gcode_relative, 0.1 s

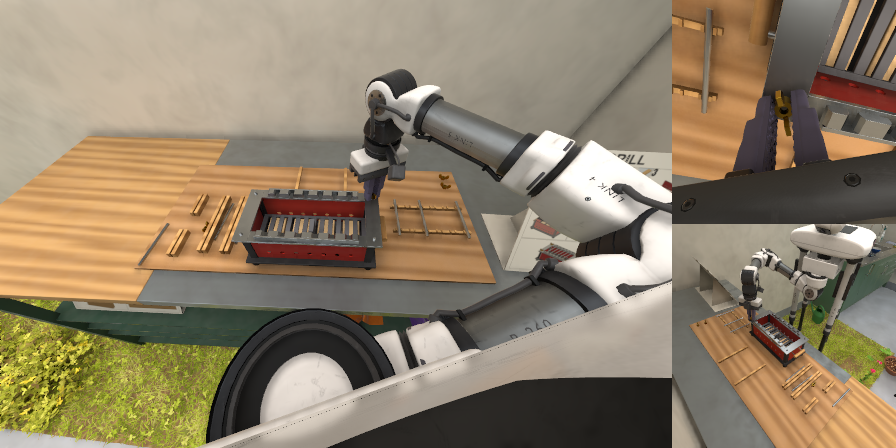R 590 -212 148, 0 1 -100, -15 99 0, 13. Base. Head -16 53. Camera 241 -21 536, 58 -17 -80, -28 -96 0

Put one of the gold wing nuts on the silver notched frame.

G91 G1 X0.0 Y0.0 Z0.0 A0.1 B0.1 C-12.0 S0.3
